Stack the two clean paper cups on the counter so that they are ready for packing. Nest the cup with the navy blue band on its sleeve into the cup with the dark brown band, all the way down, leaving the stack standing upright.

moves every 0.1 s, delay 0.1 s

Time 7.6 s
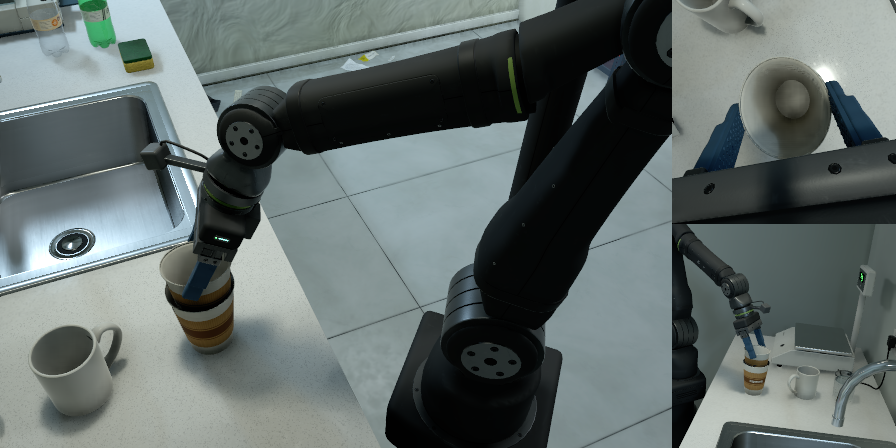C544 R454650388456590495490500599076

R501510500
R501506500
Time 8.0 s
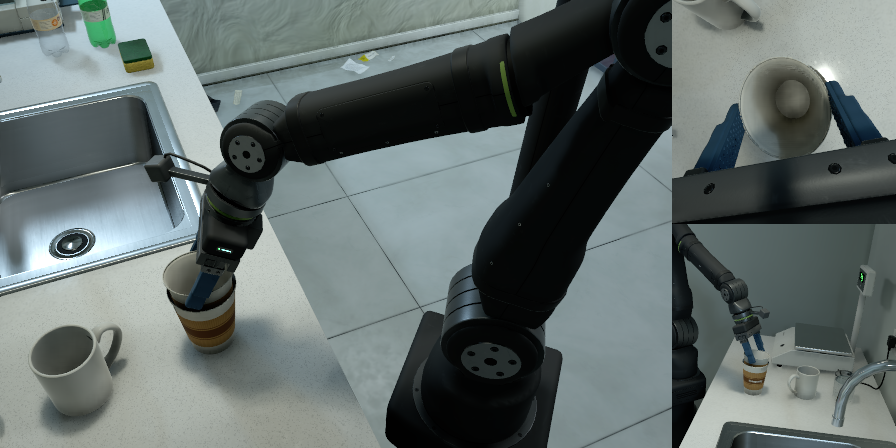C544 R454653388456590495490500599077

hold
hold
R500499500500500500533
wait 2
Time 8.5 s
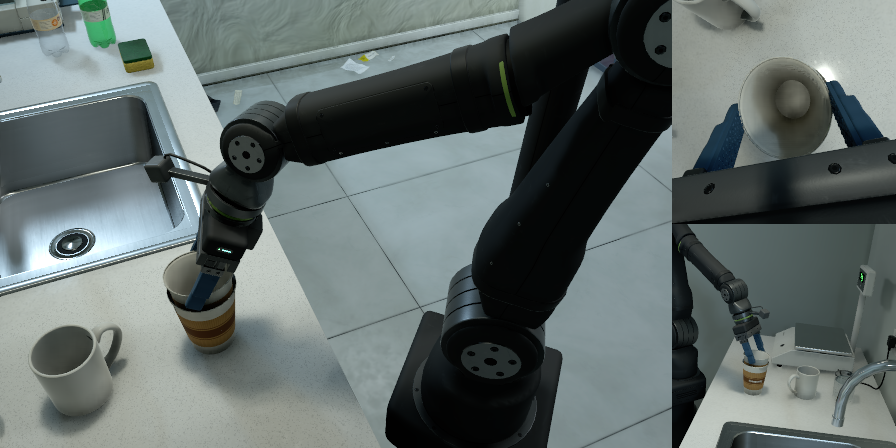C544 R454653388456590495490500599077

hold
hold
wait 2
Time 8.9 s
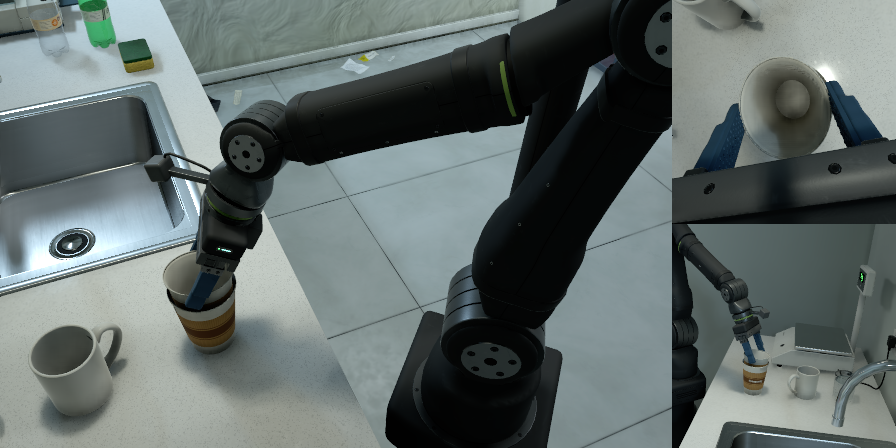C544 R454653388456590495490500599077

hold
hold
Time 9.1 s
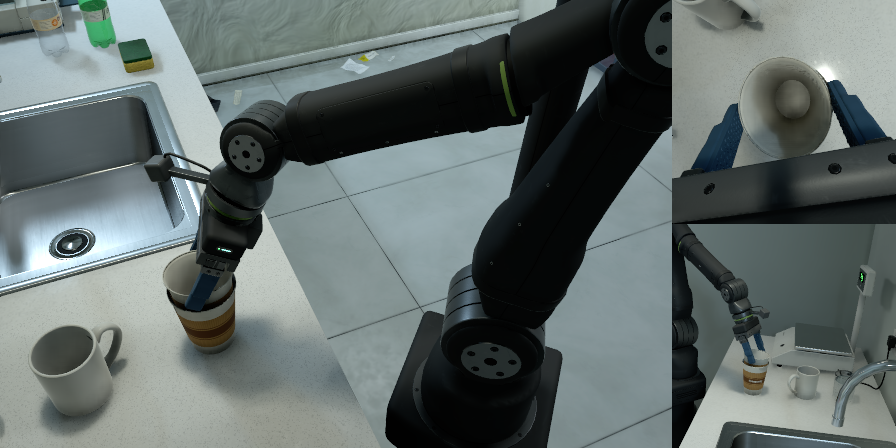C544 R454653388456590495490500599110

hold
R500495500
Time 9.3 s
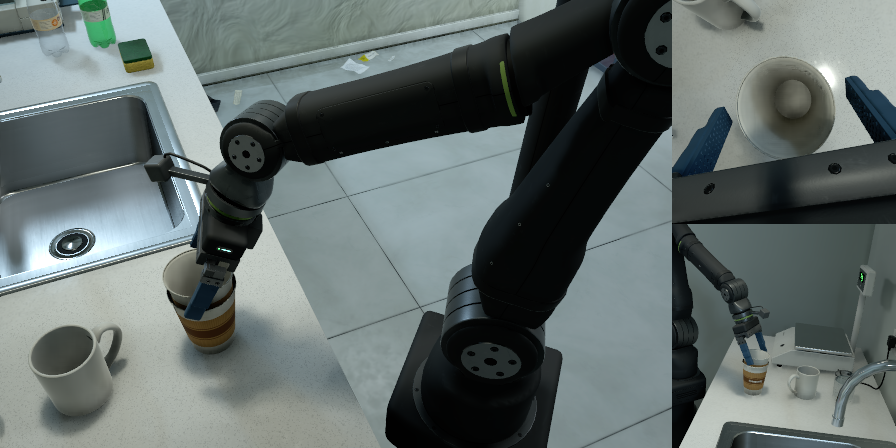C544 R454653388456590495490500599110

R500486500
R503474500
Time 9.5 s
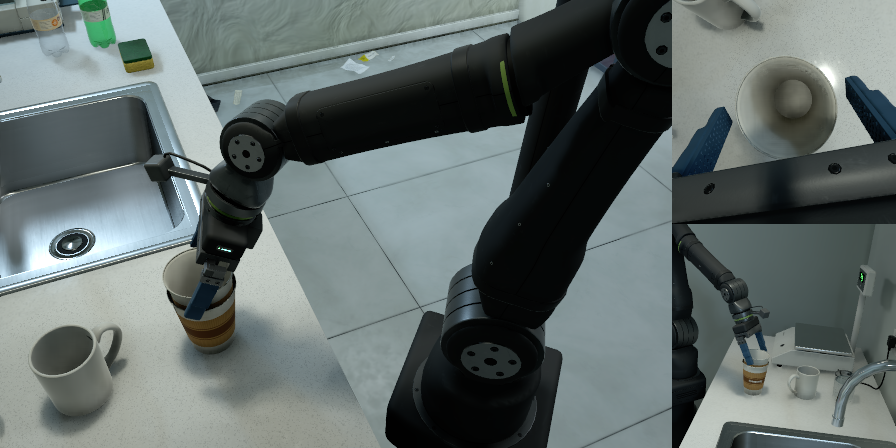C544 R454652388456590495490500599110

R508462501
R516455502
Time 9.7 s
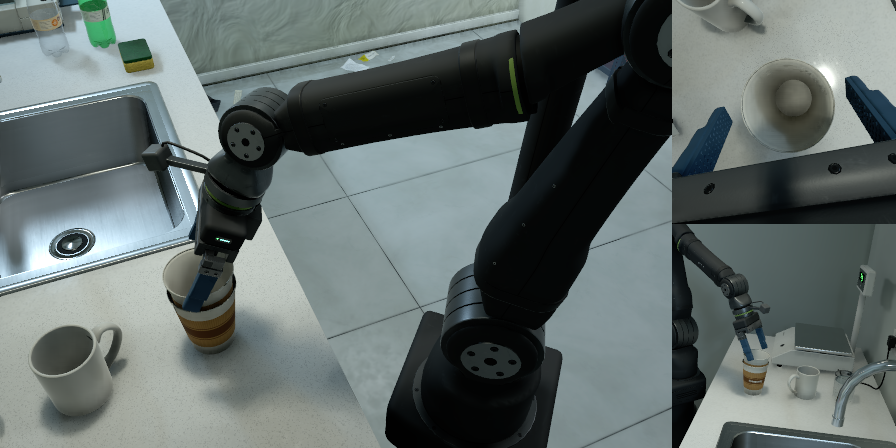C544 R455645388456590495490500599110

R524456503
R526463503
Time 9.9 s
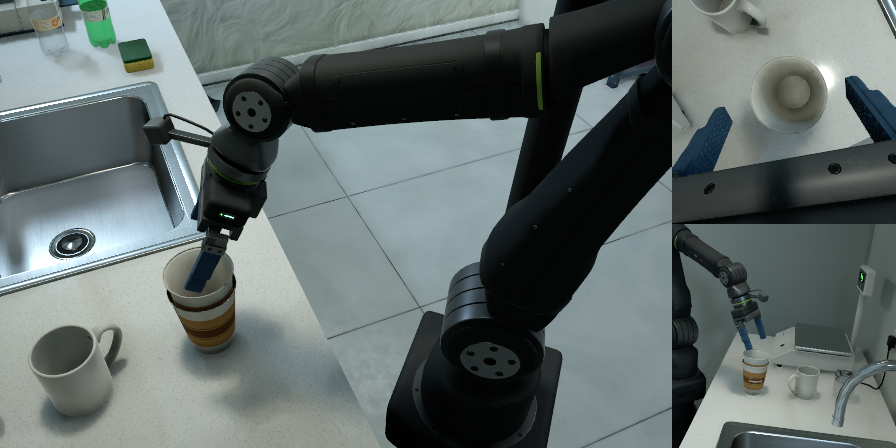C544 R459635388456589495490500599110

R520474502
R513484501
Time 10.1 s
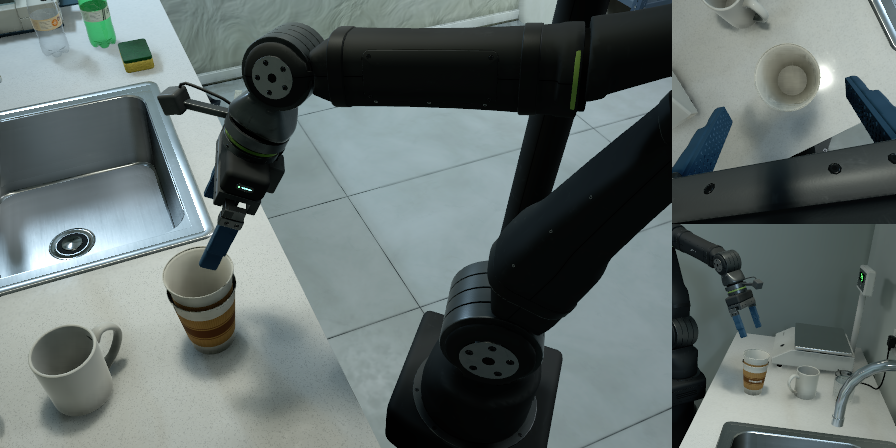C544 R465627389455589495490500599110

hold
hold
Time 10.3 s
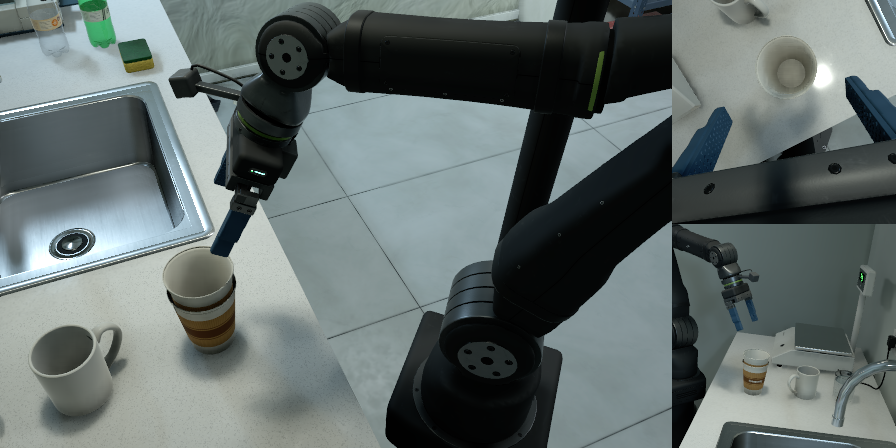C544 R466626389456589495490500599110

hold
R500500500
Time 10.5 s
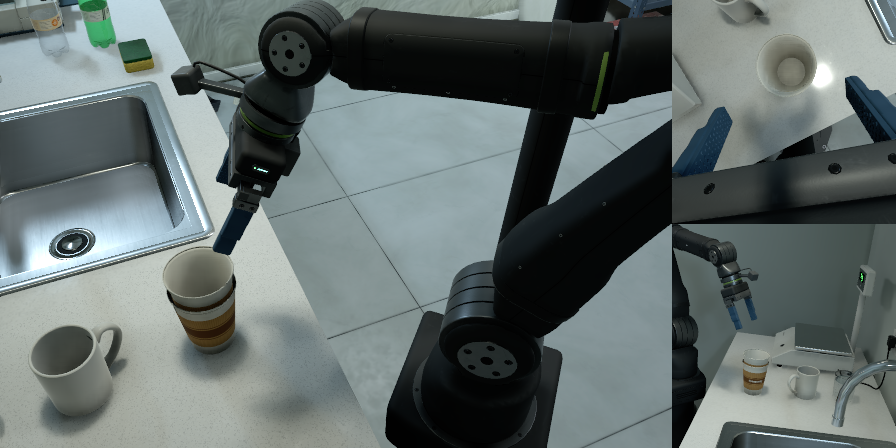C544 R466626389456590495490500599110

hold
hold
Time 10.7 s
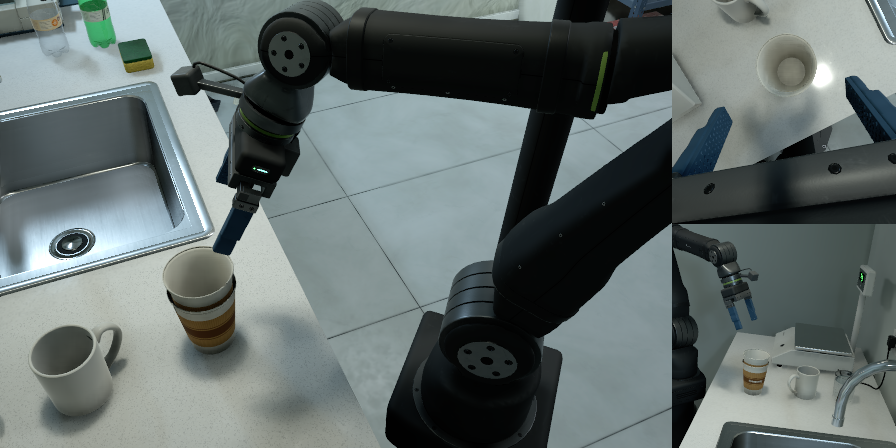C544 R466626389456590495490500599110

hold
hold
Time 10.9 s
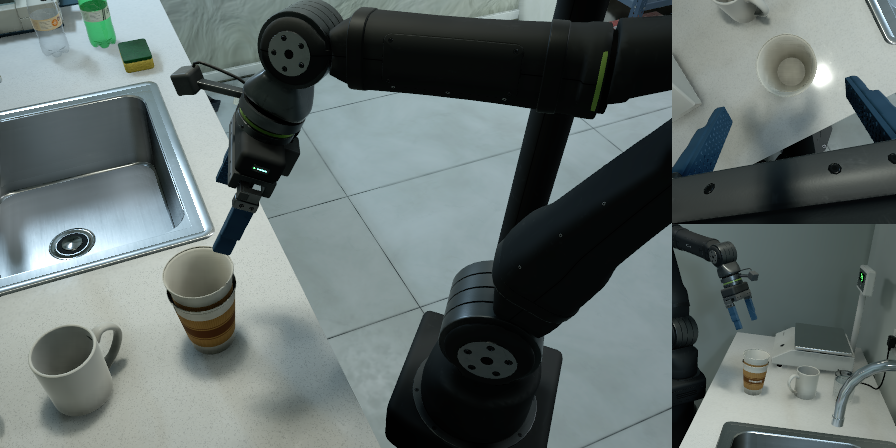C544 R466626389456590495490500599110

hold
hold
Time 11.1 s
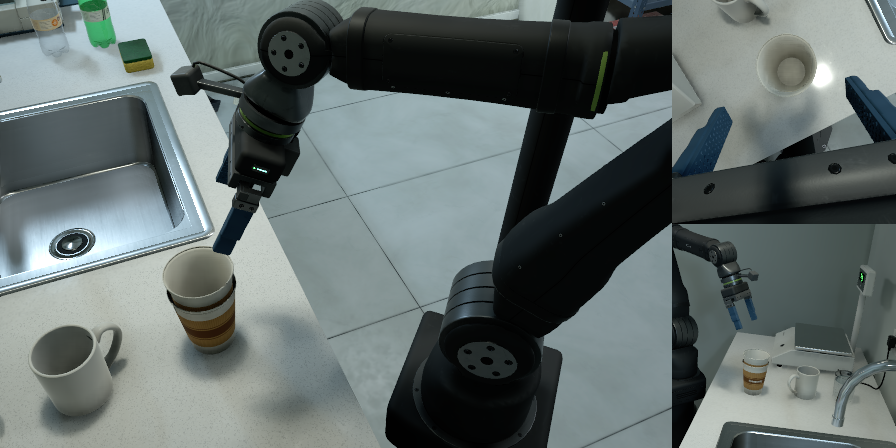C544 R466626389456590495490500599110

done
